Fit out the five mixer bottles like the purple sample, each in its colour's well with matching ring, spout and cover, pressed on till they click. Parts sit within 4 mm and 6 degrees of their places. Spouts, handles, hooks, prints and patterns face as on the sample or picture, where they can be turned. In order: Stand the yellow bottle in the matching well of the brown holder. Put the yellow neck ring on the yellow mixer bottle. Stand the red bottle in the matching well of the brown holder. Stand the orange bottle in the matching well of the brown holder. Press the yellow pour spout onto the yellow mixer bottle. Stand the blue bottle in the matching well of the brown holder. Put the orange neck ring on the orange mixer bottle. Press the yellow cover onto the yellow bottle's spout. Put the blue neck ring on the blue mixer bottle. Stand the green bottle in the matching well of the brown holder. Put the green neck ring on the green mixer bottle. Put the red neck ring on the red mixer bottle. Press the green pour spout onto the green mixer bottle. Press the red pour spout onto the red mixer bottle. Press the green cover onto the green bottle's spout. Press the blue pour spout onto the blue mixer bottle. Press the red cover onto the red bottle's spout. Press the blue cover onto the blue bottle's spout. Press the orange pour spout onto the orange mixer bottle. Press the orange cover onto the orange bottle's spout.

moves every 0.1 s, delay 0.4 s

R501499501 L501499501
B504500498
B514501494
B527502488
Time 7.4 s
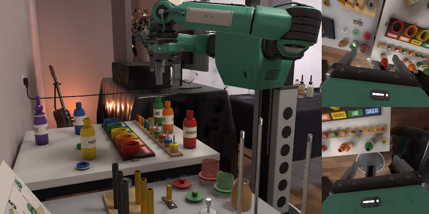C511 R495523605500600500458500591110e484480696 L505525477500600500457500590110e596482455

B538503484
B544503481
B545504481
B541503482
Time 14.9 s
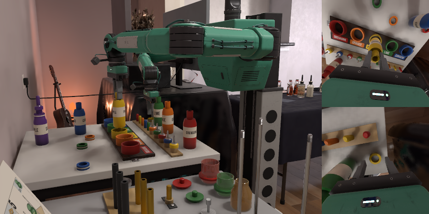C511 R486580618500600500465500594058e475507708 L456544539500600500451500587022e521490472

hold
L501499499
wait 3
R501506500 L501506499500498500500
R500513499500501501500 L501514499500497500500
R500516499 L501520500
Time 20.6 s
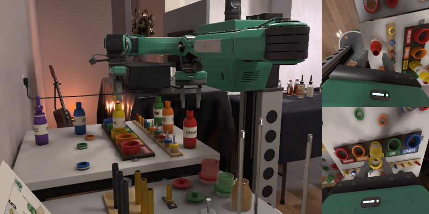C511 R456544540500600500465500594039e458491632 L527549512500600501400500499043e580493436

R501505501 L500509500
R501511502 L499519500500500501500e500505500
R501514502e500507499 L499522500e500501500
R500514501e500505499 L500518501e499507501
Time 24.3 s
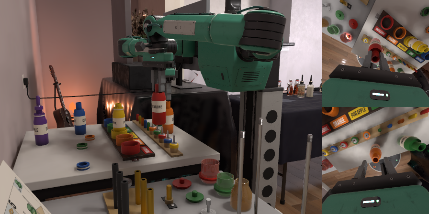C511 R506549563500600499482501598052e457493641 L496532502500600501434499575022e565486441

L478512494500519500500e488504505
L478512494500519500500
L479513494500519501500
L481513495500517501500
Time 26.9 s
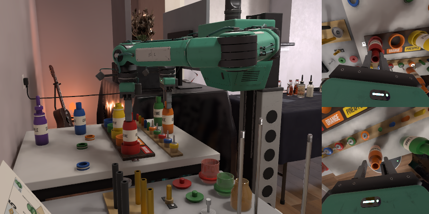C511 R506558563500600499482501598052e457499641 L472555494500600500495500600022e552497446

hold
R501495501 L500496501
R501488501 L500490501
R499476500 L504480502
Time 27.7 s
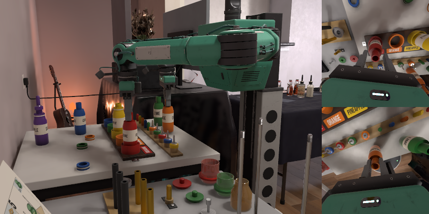C511 R506555562500600500482500598023e457498641 L472553494500600500495500600047e552496446

R463484461500496500500 L544520501500490500500
R461495459500496500500 L542526501500491500500
R460502460499495500500 L540528502500491500500
R461506460499495501500 L538529502500491499500
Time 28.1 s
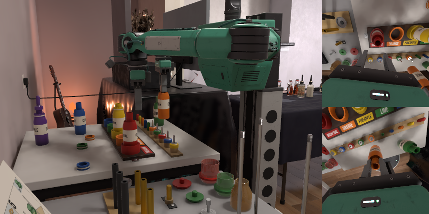C511 R500538556500600500479500598023e457488639 L483546495499600500486500599047e558493443

R461509460499495501500 L536528502500492499500
R462512461500495501500 L529524501500494500500
R464513464499496501500 L520517501500496500500
R470512470499497501500 L511509501500497500500
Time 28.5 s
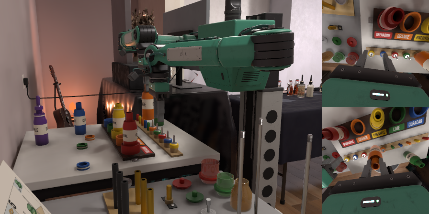C511 R486536541501600500474500596023e459486629 L498556495499600500475500597047e572496438

R479510480499497501500 L504503502
R489506490
hold
hold
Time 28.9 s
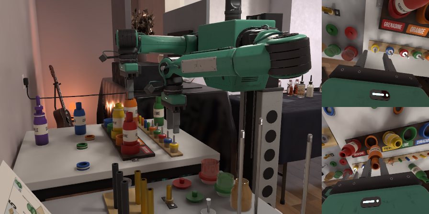C511 R468541522501600500467500594023e463489616 L511567495499600500465500594047e581501436

R501499501
hold
R501504501 L500503501
R500511502 L500511501e497503501
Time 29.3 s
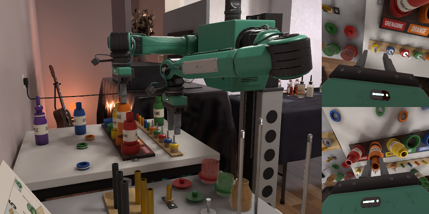C511 R464543518500600500465500594023e465491611 L511567495499600500464500593047e582501436

R500517502 L501521501e497505501
R500521501 L501528501
R501520501 L501527501
R501515501 L501521501
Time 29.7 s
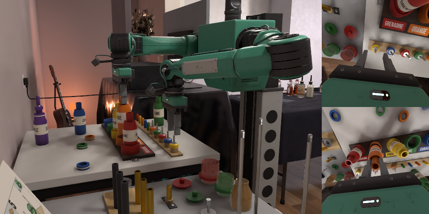C511 R464545518500600500465500594023e465491611 L511569495499600500464500593047e582501436

R501509501 L500512501500500500500
hold
R501500502
hold
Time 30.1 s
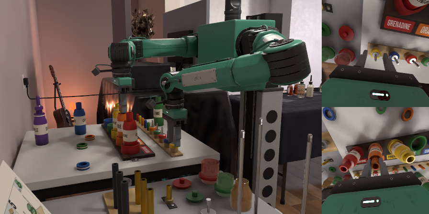C511 R464553518500600500465500594023e465495611 L511580495500600500465500594047e581504437

hold
R501500502500500500521 L501499501500500500460
L501499501500500500460
L501499501500500500460
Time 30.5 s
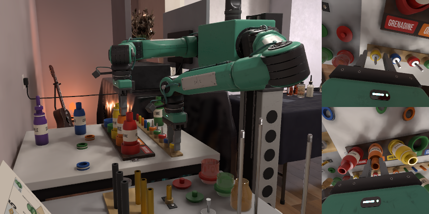C511 R464555518500600499465500594023e465496611 L511582495500600500465500594047e580506437

R501499501 L501499501500500500490
R501495501 L500495501500500500490
R500489501 L500488501500500500490
R497479504 L497477504
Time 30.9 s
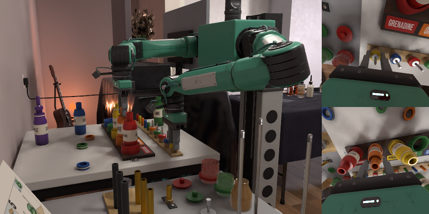C511 R464555518500600500465500594044e465497611 L511582495500600500465500594030e580506437

R491469510500501500500 L491465510
R481470518500502500500 L482460517e475487505
R470481527500503500500 L473461524e462487510
R463494533500504500500 L467466528e455488514
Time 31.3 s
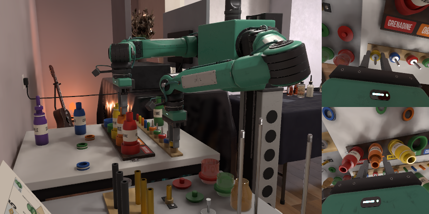C511 R464552518500600500465500594044e465496611 L511579495500600500465500594030e581505437

R460501535500504500500 L463470531
R461505534500503500500 L463473532
R462506534500503500500 L463475533
R462507534500504500500 L462477533
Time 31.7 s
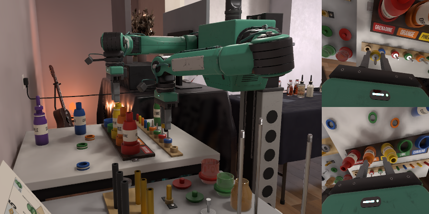C511 R454543526500600500468500595044e463490617 L502563502500600500465500594030e572500438

R462506534500504500500 L461479533
R462506534500504500500 L460481534
R462505533500504501500 L460483534e459491533
R462504533500504501500 L461484534e462491535
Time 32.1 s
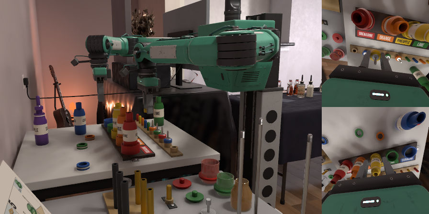C511 R437545540500600500473500596044e459491629 L486552515500600500464500593030e552496446

R464502532500503500500 L462485533e466492535
R471501527500503500500 L469491527e472497531
R480500518 L479496518e482499522
R490499509 L489499509
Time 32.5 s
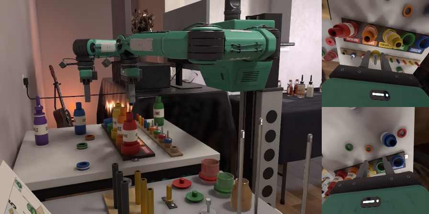C511 R421548553500600499478501598044e457493638 L468545529501600501465500593030e534493459

R498499503 L497499503
hold
L502499500
hold
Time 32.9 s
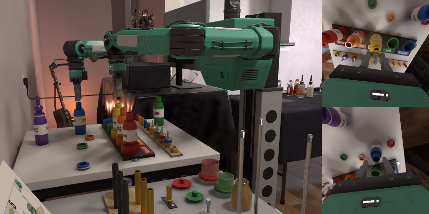C511 R409549563500600499482501598044e457493643 L456542539500600500465500594030e522490472

hold
R501499500
R502499499
L502499499
hold
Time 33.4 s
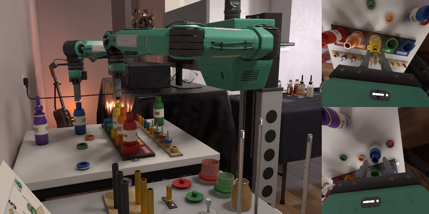C511 R409548563500600499482501598044e457493643 L456542539500600501465499594030e521490473

hold
hold
R501508501 L501505501
R501518501 L502511501
R501522501 L501515501
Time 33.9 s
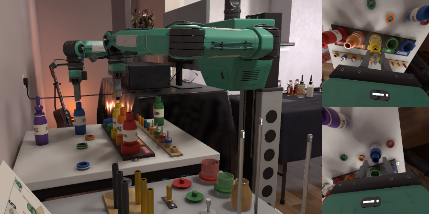C511 R409548563500600499482501598044e457493643 L456542539500600501465499594030e521490472

R501519501 L501514500
R501510501 L501513500
L502512500
R502499500 L502512500
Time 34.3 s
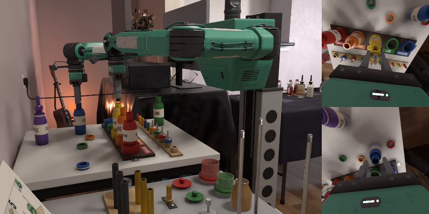C511 R409552563500600499482501598044e457495643 L456544539500600500465500594030e521492472

L502515500
L501516500
L501515500
L501509500
